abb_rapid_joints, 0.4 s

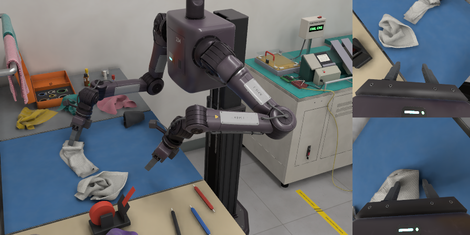R joints 9 10 -11 96 -37 -72 83, 558 -143 806, 45 9 -89, -46 -83 -32, 60. L joints -39 48 30 136 -69 -17 55, 343 250 891, 40 -40 -82, -71 -71 0, 59. Torso joints 733. Base. Camera 734 1334 1744, -35 -79 -50, -91 41 -1
T_ROB_R: MoveAbsJ [9.1,9.7,-10.6,95.9,-37.1,-71.7,82.9], vmax, fine, tool0;
T_ROB_R: g_MoveTo 59.9;
T_ROB_L: MoveAbsJ [-39.3,47.6,29.6,136.3,-68.9,-17.4,55.2], vmax, fine, tool0;
T_ROB_L: g_MoveTo 58.9;
Set_torso [732.5];
Set_base [0.0,0.0,0.0];

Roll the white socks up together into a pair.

T_ROB_R: MoveAbsJ [7.3,8.3,-7.6,95.3,-38.0,-64.7,82.3], vmax, fine, tool0;
T_ROB_R: g_MoveTo 49.7;
T_ROB_L: MoveAbsJ [-38.9,48.0,29.3,136.0,-68.9,-17.4,55.4], vmax, fine, tool0;
